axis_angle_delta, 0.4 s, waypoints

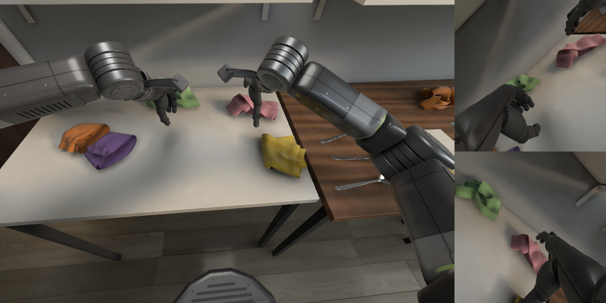R 602 -122 117, 8 0 -100, 100 0 8, 96, tips 15 -36 107, 21 129 108, 4 129 109, -13 130 105, -30 121 88. L 583 118 113, 5 -1 -100, -98 18 -5, 36, tips 15 -22 125, 21 -72 126, 4 -72 125, -12 -73 121, -27 -75 109. Base. Head -5 42. Camera 164 -7 467, 61 -7 -79, -9 -100 2

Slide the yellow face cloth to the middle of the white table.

right position: -1.2 -1.1 0.0; rotation: 0.03 1.00 0.01 0.5; thumb: 0.0 0.0 -0.2; index: 0.0 0.0 0.0; middle: 0.0 0.1 -0.1; ring: 0.0 0.0 0.0; little: -0.1 0.4 -0.5
left position: 0.0 0.0 0.0; gripper: 3.6; thumb: 0.0 0.0 0.0; index: 0.0 0.0 0.0; middle: 0.0 0.0 0.0; ring: 0.0 0.0 0.0; little: 0.0 0.0 0.0
base: 0.0 0.0 0.0
